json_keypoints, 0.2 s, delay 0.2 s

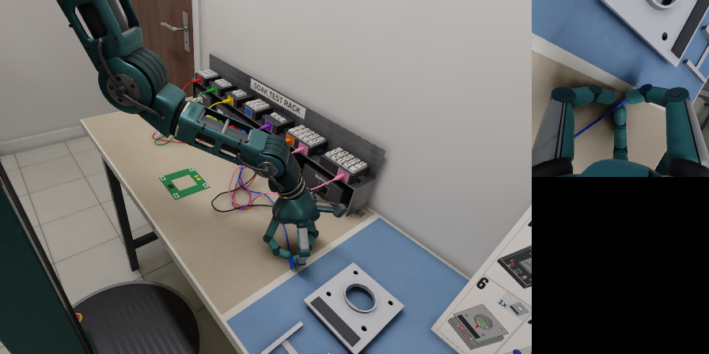R 341 -340 5, -21 -38 -90, -98 2 21, 17, tips 0 -17 137, 15 8 136, -15 9 136. Base. Camera -30 -603 554, 56 57 -60, 76 -64 9
{"arm": {"points": [366.0, -293.9, 113.1, 359.5, -340.4, 1.2, 323.0, -339.6, 9.2], "thumb": [0.0, -16.8, 136.7], "index": [14.7, 8.5, 136.3], "middle": [-14.9, 8.6, 136.1]}, "base": [0.0, 0.0, 0.000]}

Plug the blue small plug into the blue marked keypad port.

{"arm": {"points": [365.5, -295.1, 110.9, 362.1, -341.9, -1.1, 325.1, -343.3, 7.0], "thumb": [0.0, -16.9, 136.6], "index": [15.1, 9.1, 137.6], "middle": [-14.2, 7.8, 137.1]}, "base": [-0.1, 0.0, 0.000]}
